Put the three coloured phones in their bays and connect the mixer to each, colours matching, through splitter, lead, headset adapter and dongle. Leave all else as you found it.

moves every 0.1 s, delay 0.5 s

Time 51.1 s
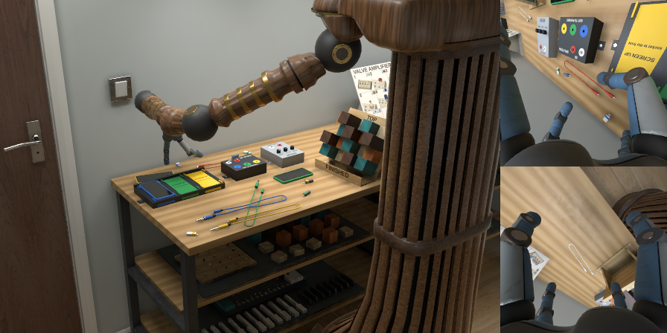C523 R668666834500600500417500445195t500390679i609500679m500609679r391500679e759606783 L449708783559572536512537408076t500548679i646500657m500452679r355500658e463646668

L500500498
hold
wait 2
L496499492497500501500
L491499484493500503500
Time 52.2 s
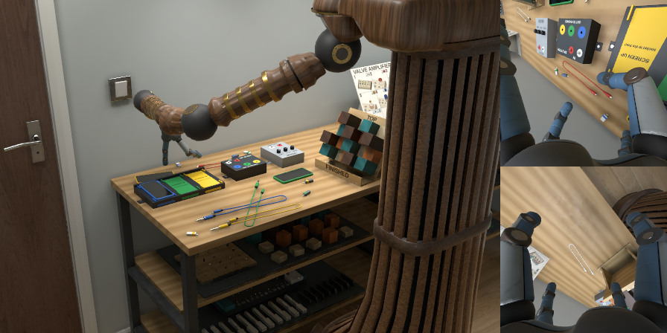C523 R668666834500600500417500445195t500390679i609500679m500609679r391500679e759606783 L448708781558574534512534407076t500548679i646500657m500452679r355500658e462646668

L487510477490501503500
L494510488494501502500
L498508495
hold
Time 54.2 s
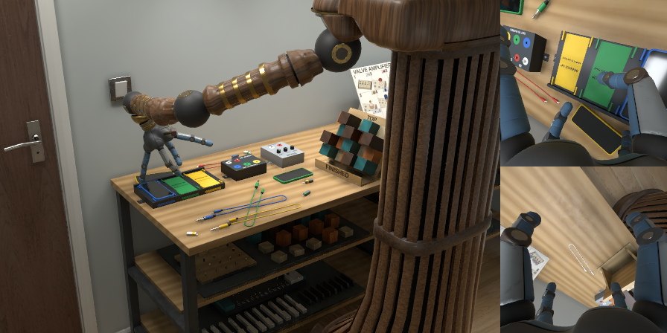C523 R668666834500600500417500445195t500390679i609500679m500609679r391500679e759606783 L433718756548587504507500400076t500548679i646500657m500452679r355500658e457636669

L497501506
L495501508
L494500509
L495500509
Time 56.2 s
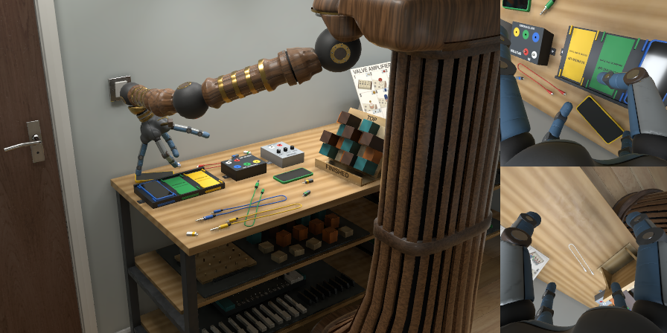C523 R668666834500600500417500445195t500390679i609500679m500609679r391500679e759606783 L429712761548588503507500400076t500548679i646500657m500452679r354500657e456631676

L471505516498497522500e496486510
L470508517498497523500
L475509514499498519500
L484510509499498514500
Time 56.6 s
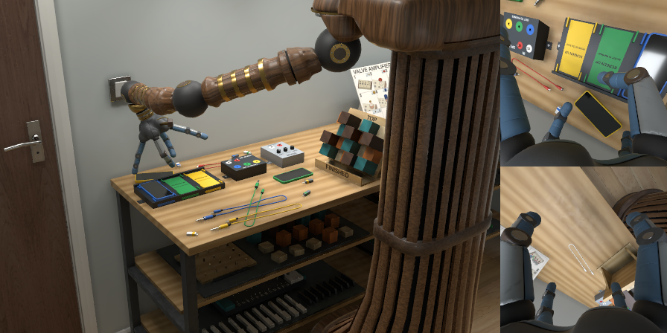C523 R668666834500600500417500445195t500390679i609500679m500609679r391500679e759606783 L425712763541591503508499400078t500549679i646500657m500451679r354500657e456630677

L491509504500499509500
L497506501
hold
L500500498
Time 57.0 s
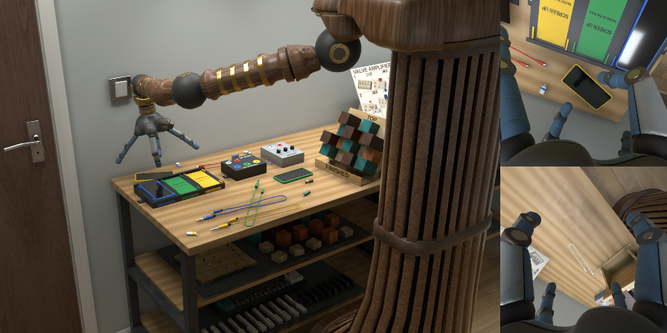C523 R668666834500600500417500445195t500390679i609500679m500609679r391500679e759606783 L412716771511599500512499401078t500549679i646500657m500451679r354500657e455625681

hold
hold
hold
hold
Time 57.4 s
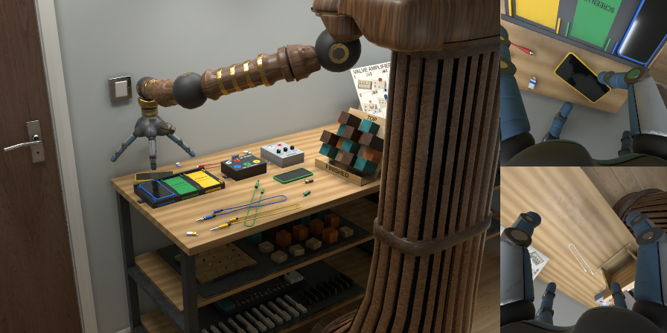C523 R668666834500600500417500445195t500390679i609500679m500609679r391500679e759606783 L408719773500600500513500401078t500549679i646500657m500451679r354500657e455626683

hold
L500505499500499500500
L500511499
L501514499
L501515499
L500515499500500501500
L500514499
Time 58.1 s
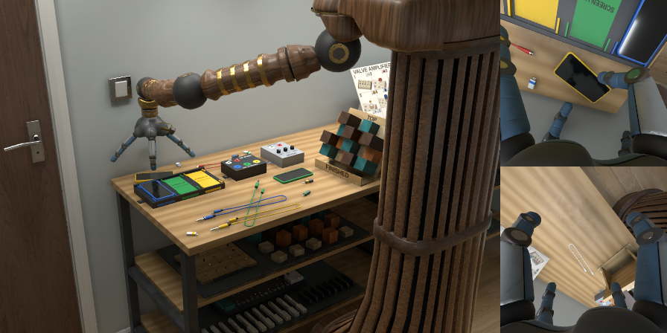C523 R668666834500600500417500445195t500390679i609500679m500609679r391500679e759606783 L408720773500600500514500401078t500549679i646500657m500451679r354500657e455626682

L501513499
L500512499e503503509
L500508499
L500504499
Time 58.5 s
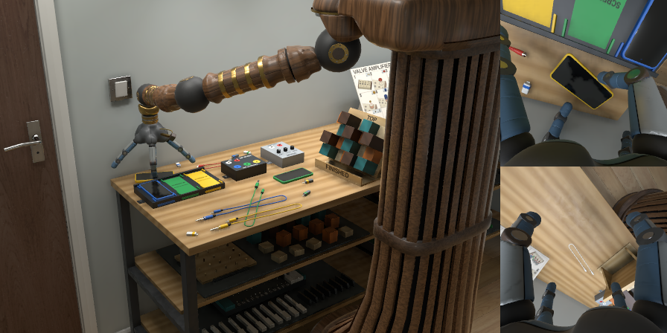C523 R668666834500600500417500445195t500390679i609500679m500609679r391500679e759606783 L408726773500600500514500401078t500549679i646500657m500451679r354500657e457629684

hold
hold
Lm500499500
hold
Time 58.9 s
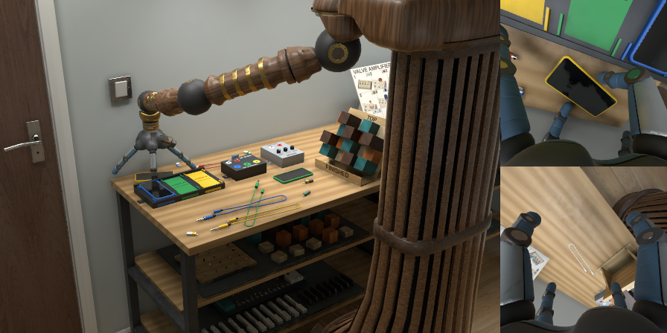C523 R668666834500600500417500445195t500390679i609500679m500609679r391500679e759606783 L408732773500600500514500401078t500549679i646500657m500451679r354500657e458632686

Lt500498500m500502500
Lt500492500m500508500
Lt500489500m500511500
Lt500489500m500511500
L501501499t500499499m500502499r501500501
Lt500494497i495500504m500510496r505500505
Lt500488494i492500506m500519492r507500506
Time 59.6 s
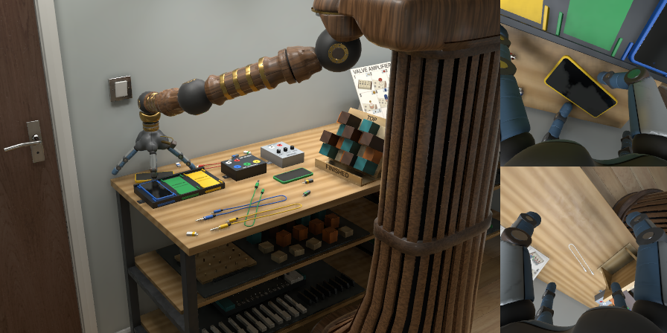C523 R668666834500600500417500445195t500390679i609500679m500609679r391500679e758606783 L408733773500600500514500401078t500549679i646500657m500451678r354500657e458632686

Lt500486494i492500506m500521491r508500506
Lt500485494i492500506m500521492r508500506
Li492500506r508500506
Li492500505r508500505
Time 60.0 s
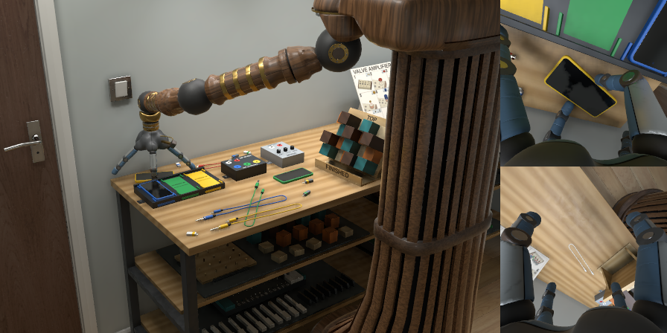C523 R668666834500600500417500445195t500390679i609500679m500609679r391500679e758606783 L408732773500600500514500401066t500542680i646500657m500456679r354500657e458632686

L500501499i492500505r508500505
Li492500505r508500505
Li493500504r508500505
Li493500504r509500505
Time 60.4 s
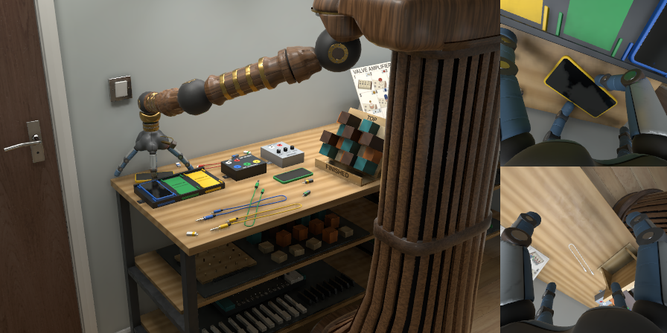C523 R668666834500600500417500445195t500390679i609500679m500609679r391500679e759606783 L408733773500600500514500401065t500542678i637500664m500458678r363500664e458632686

L501502499i493500504r508500504
hold
Lt500486495i494500503r505500502
hold
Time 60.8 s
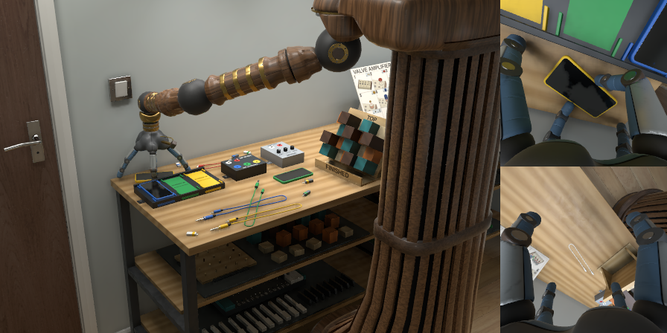C523 R668666834500600500417500445195t500390679i609500679m500609679r391500679e759606783 L408733773500600500514500401064t500542678i628500670m500458678r372500671e458632686

hold
L500500499
L500499499
L501495499
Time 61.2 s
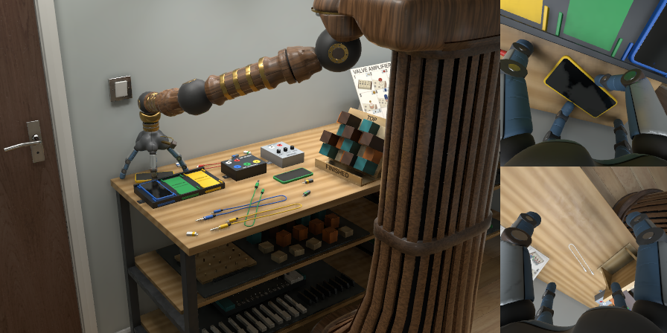C523 R668666834500600500417500445195t500390679i609500679m500609679r391500679e759606783 L408733773500600500514500401064t500542678i620500675m500458678r381500676e458632686

L501491499
L500484499
L502479498500501500500
L508476496500506500500
L517476493500512500500
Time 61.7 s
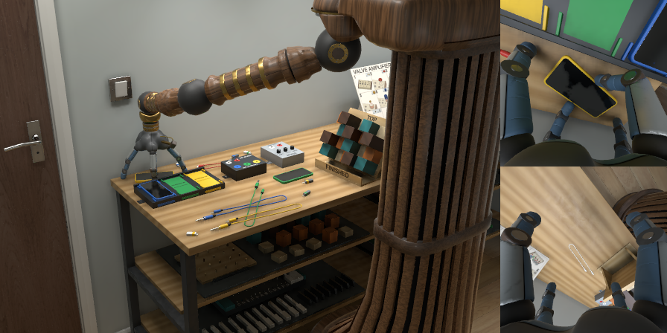C523 R668666834500600500417500445195t500390679i609500679m500609679r391500679e759606783 L408733773500600500514500401064t500542678i616500677m500458678r384500677e458632686

L527479490500520500500e493490477
L536484487500526499500e494491474
L543491485499529499500e497496474
L546496483499530499500e498498476
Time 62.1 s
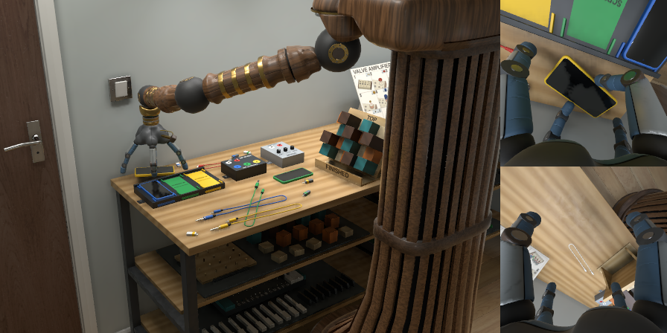C523 R668666834500600500417500445195t500390679i609500679m500609679r391500679e759606783 L408726773499600500513500401064t500542678i616500677m500458678r384500677e457629684

L547498483500531498500e499498477
L546498484500531498500e499497480
L545499484499530499500e500498483
L543501485499528499500e500498488
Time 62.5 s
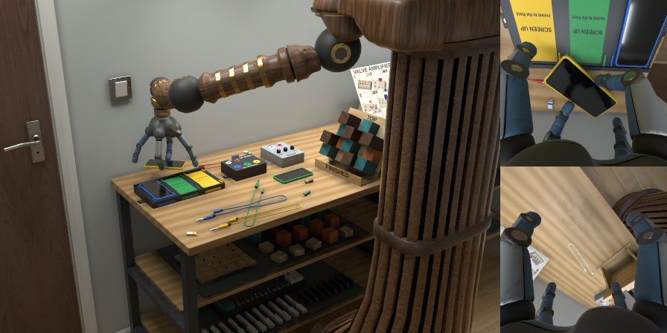C523 R668666834500600500417500445195t500390679i609500679m500609679r391500679e759606783 L421718768499600500480500402064t500542678i616500677m500458678r384500677e454625672

L534504488499522498500e500498493
L523507491500515499500
L512507495500508499500
L505506498
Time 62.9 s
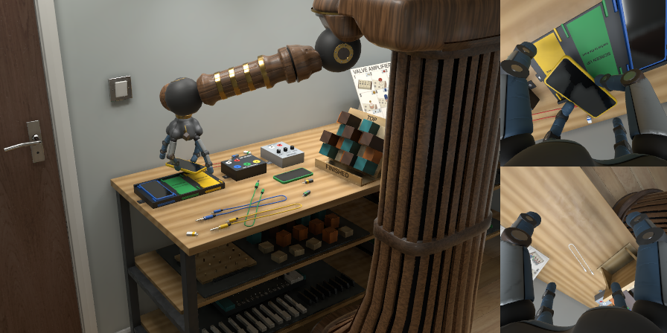C523 R668666834500600500417500445195t500390679i609500679m500609679r391500679e759606783 L442717761499600500437500422064t500542678i616500677m500458678r384500677e453624660

hold
hold
hold
hold
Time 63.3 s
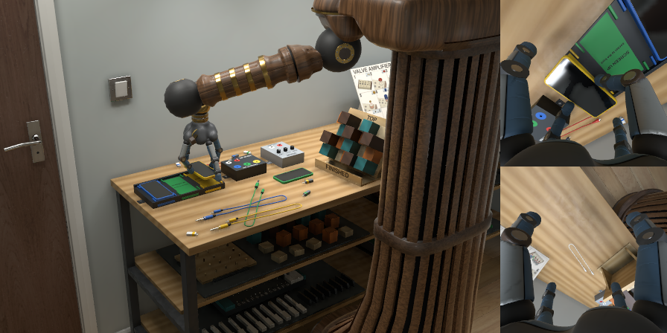C523 R668666834500600500417500445195t500390679i609500679m500609679r391500679e758606783 L455719756499600500417499444064t500542678i616500677m500458678r384500677e453623655

L500499499
hold
hold
L500503499500501500500
L499506499
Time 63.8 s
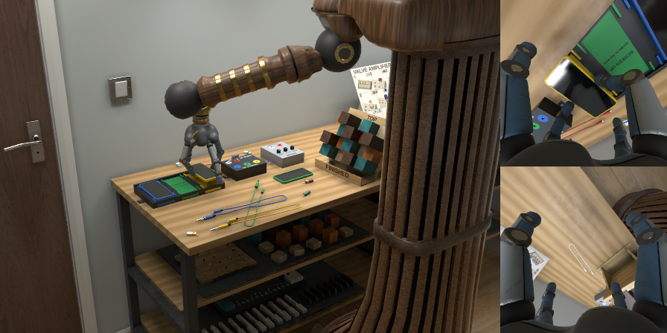C523 R668666834500600500417500445195t500390679i609500679m500609679r391500679e758606783 L455721756500600500417500445064t500542678i616500677m500458678r384500677e453624655

L499507499500501499500
L500506499
L501506499500501500500
L500505499
L500505500
L500504500
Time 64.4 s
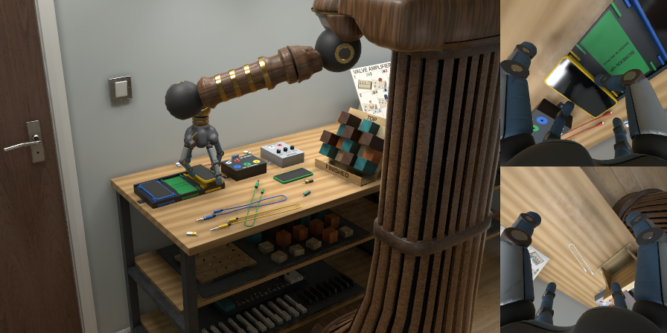C523 R668666834500600500417500445195t500390679i609500679m500609679r391500679e758606783 L455722756500600500416500445064t500542678i616500677m500458678r384500677e454625655

L500502500
L499500501
hold
hold
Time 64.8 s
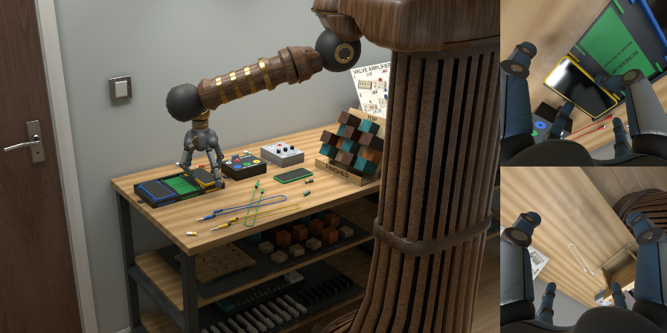C523 R668666834500600500417500445195t500390679i609500679m500609679r391500679e758606783 L455725756501600500416500446064t500542678i616500677m500458678r384500677e454627655

hold
L500501499t500493498m500511497
Lt500501500m500501500
Lm500499500
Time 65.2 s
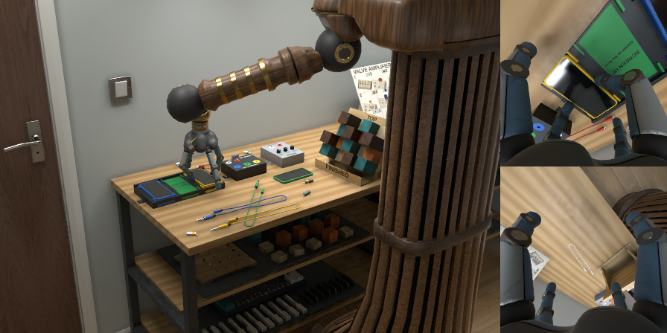C523 R668666834500600500417500445195t500390679i609500679m500609679r391500679e758606783 L455727757501600500416500446064t500542678i616500677m500458678r384500677e454628656

Lt500502500m500498500
Lt500502500m500498500
Lt500503500m500497500
Lt500503500m500497500
Lt500503500m500497500
Lm500497500
Lt500503501
Lm500497501
hold
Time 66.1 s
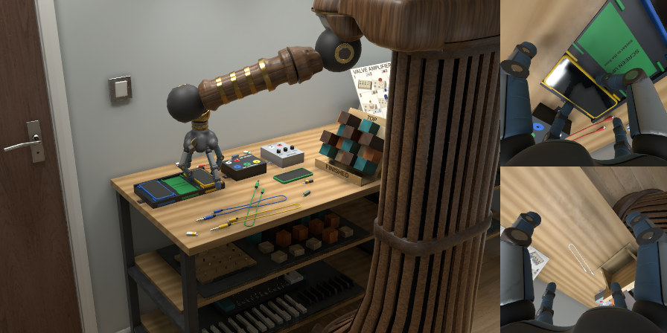C523 R668666834500600500417500445195t500390679i609500679m500609679r391500679e758606783 L454727757501600500416500446070t500545678i616500677m500455678r384500677e454628656

hold
L500498499t500503501
L501496498
L505490498t500501500i509500496r491500496
L511486497499501500500i519500490r483500491
L524485495498502499500i520500488r483500490e497491504
L538487494497503498500i516500489r484500489e497492507
L547490493495504498500i513500490r486500490
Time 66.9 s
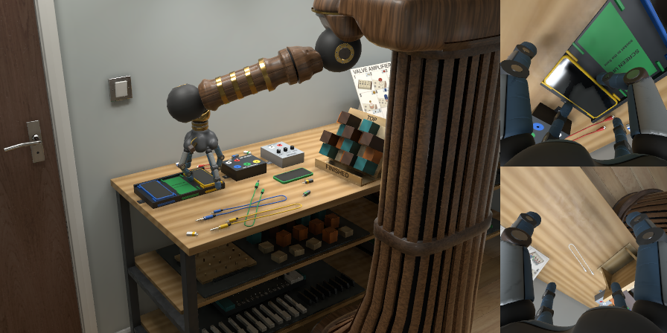C523 R668666834500600500417500445195t500390679i609500679m500609679r391500679e758606783 L454727757501600500416500446076t500548678i616500677m500452678r384500677e454628656

L552492492494505498500t500501500i509500493
L554492491494505498500i506500495r492500494
L554492491494504498500
L554493491494504497500
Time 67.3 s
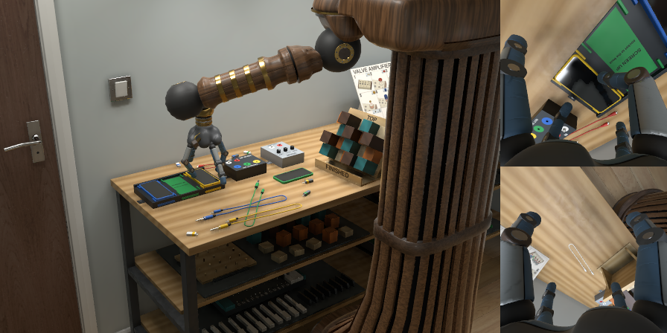C523 R668666834500600500417500445195t500390679i609500679m500609679r391500679e758606783 L460721756501600498415500448078t500549678i632500669m500451678r371500670e453625656

L554493491495505497500e502504524
L554494491495505497500e503504527
L554495490494505497500
L555497491494504497500
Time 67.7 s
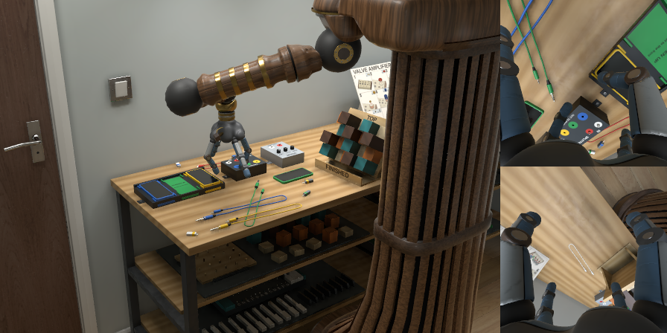C523 R668666834500600500417500445195t500390679i609500679m500609679r391500679e758606783 L482717752502600491411498454079t500549678i644500659m500451678r356500659e453624660

L554499491494504497500
L554500491495505497500
L554500491495504496500
L553500491495504496500
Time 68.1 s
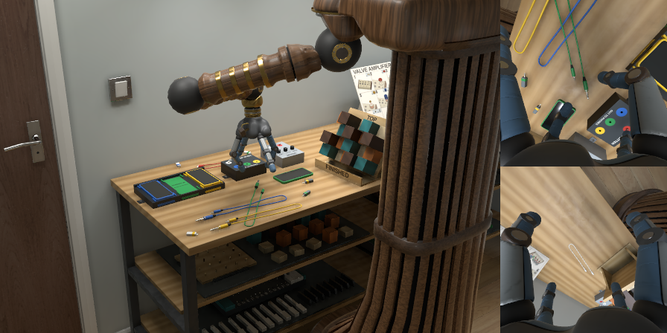C523 R668666834500600500417500445195t500390679i609500679m500609679r391500679e758606783 L506714748504598483408497460079t500550678i645500658m500451678r354500658e454626670

L553500491495504497500e518516538
L552500491495504497500
L548501492495504497500
L538505493496503497500
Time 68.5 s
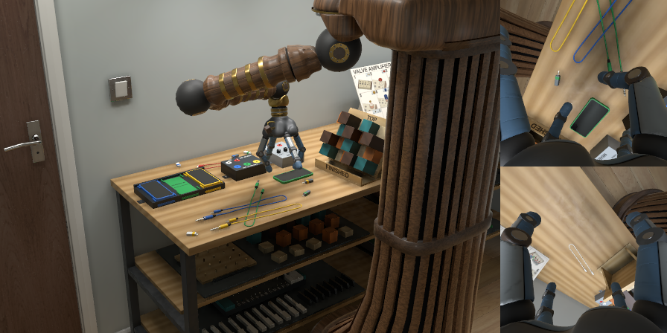C523 R668666834500600500417500445195t500390679i609500679m500609679r391500679e758606783 L530714744506596474406497467079t500550678i645500658m500451678r354500658e458632684

L526509495498502498500
L513509496499501498500
L504507498
hold
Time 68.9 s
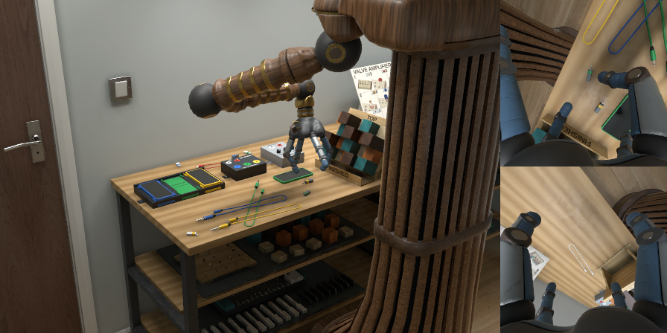C523 R668666834500600500417500445195t500390679i609500679m500609679r391500679e758606783 L554714740508594466404498473079t500550678i645500658m500451678r354500658e466640700

L500501499
hold
hold
hold
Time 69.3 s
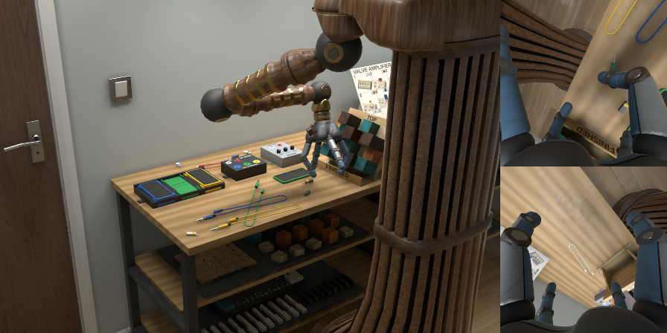C523 R668666834500600500417500445195t500390679i609500679m500609679r391500679e758606783 L567717738509592462403499476079t500550678i645500658m500451678r354500658e473646708

hold
hold
hold
L499505499
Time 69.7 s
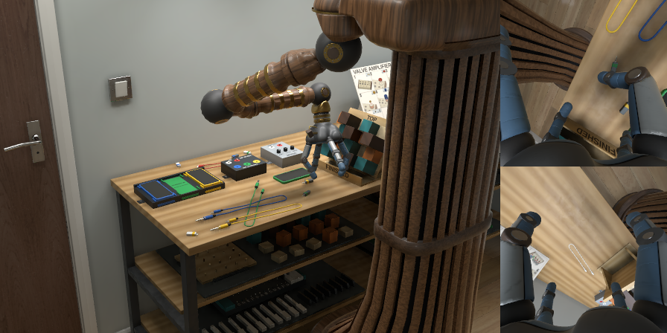C523 R668666834500600500417500445195t500390679i609500679m500609679r391500679e758606783 L567718738510592462403500476079t500550678i645500658m500451678r354500658e473646708

L499510499
L499510498
L499508499501500501500
L500506499
L500505499
L500505499
L500505499
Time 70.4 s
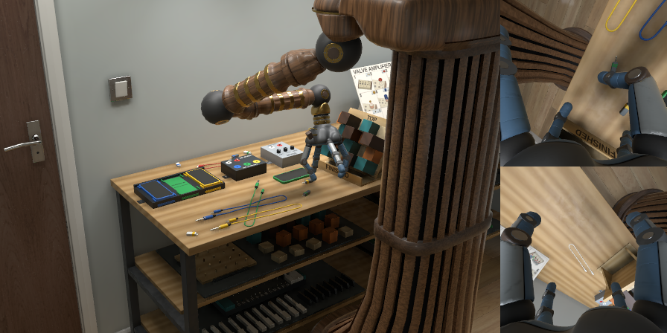C523 R668666834500600500417500445195t500390679i609500679m500609679r391500679e758606783 L567720738510592462403500476079t500550678i645500658m500451678r354500658e474647707

L499503500r501500501
L498501502
L497500505
L496500508r501500501
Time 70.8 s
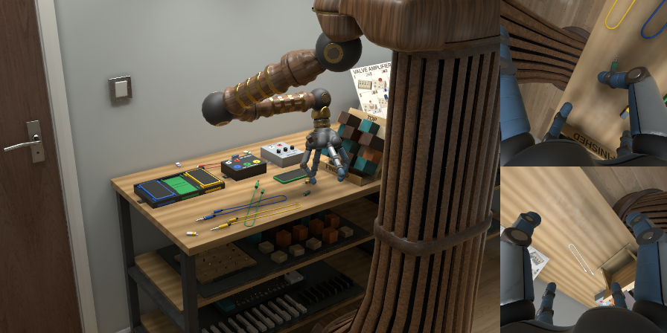C523 R668666834500600500417500445195t500390679i609500679m500609679r391500679e758606783 L567723738509592462403499476079t500550678i645500658m500451678r354500658e474648707

L495501509
L494501509
L494500509r501501500
L494500509r498501497
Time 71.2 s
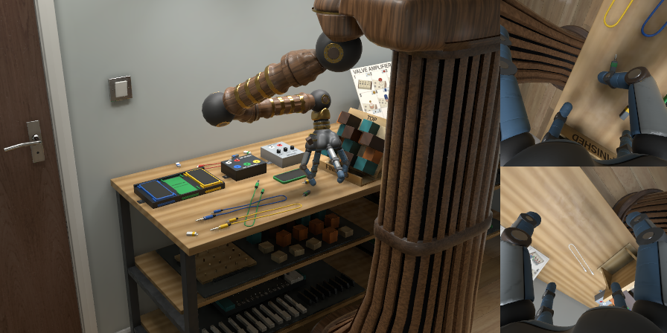C523 R668666834500600500417500445195t500390679i609500679m500609679r391500679e758606783 L566724738509593463403499476079t500550678i645500658m500451678r355500658e474648707

L495501509r498501497
L495501508
L496500506
L497499503r498500498
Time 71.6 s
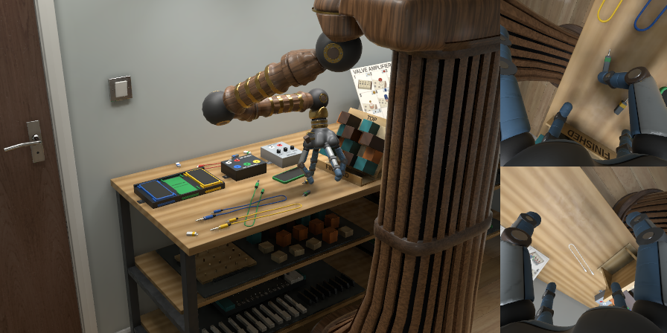C523 R668666834500600500417500445195t500390679i609500679m500609679r391500679e758606783 L565724742508593463403500476079t500550678i645500658m500451678r356499659e474648708

L499497500r497500498
L500493497r497500498
L501488497r500500501e497493503
L500484498r501500501
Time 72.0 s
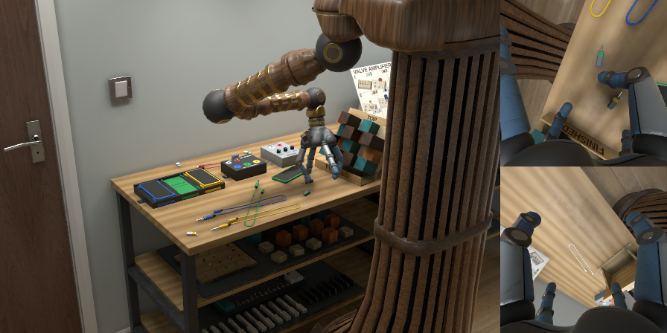C523 R668666834500600500417500445195t500390679i609500679m500609679r391500679e758606783 L563725747509593463403500476079t500550678i645500658m500451678r356500658e475647709

L500483498
L500484498
L500490499
hold
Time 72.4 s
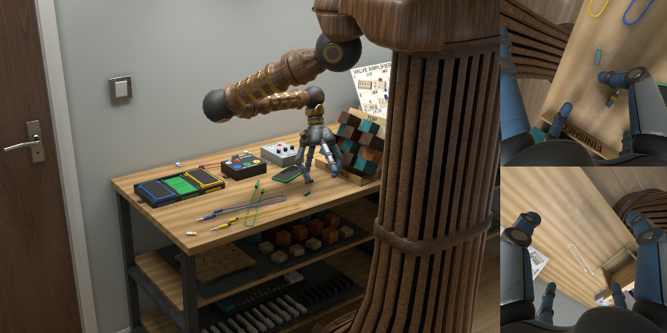C523 R668666834500600500417500445195t500390679i609500679m500609679r391500679e758606783 L562723747509592463403500476079t500550678i645500658m500451678r353500656e474646710

hold
hold
hold
L494499498500496501500t500501500m500499500
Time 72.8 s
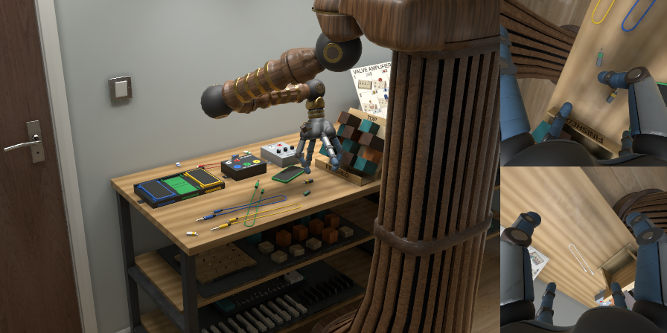C523 R668666834500600500417500445195t500390679i609500679m500609679r391500679e758606783 L562716747509592463403499476079t500550678i645500658m500451678r354500657e473643711

L487499498501491503500
L478500498502484506500
L471500498502478509500
L466499498502474510500
L464499498503472510500
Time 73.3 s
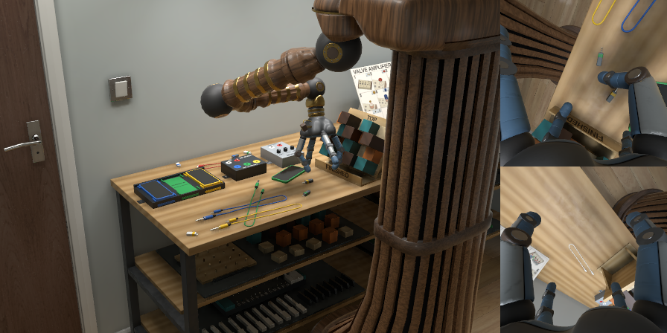C523 R668666834500600500417500445195t500390679i609500679m500609679r391500679e758606783 L562715747509592462403499475079t500550678i645500658m500451678r354500657e473643711

L464500498503471510500e487495469
L464500498502471510500
L463499498502471510500
L463499498503471509500
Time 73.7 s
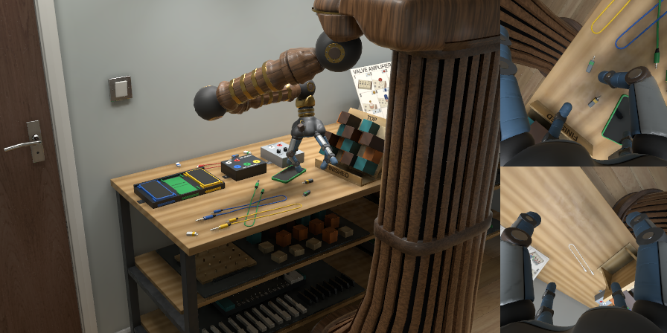C523 R668666834500600500417500445195t500390679i609500679m500609679r391500679e758606783 L551715747509594467414490449081t500551678i645500658m500450678r354500657e468642702

L463500498504471508500
L464500498504471507500
L469500500503471507500
L476500504503471507500
